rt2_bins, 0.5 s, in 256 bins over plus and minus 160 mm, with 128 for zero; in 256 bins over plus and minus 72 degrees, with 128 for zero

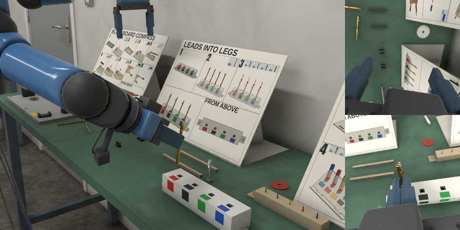R 368 -560 134, 83 8 -55, 10 -100 0, 4. L 555 -45 290, 3 -3 -100, 99 -12 3, 94. Base. Camera -31 -1166 416, 52 80 -30, 84 -54 0

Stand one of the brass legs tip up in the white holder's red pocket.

0 134 139 110 129 116 125 255 128 128 128 128 128 128 0 128 128 128
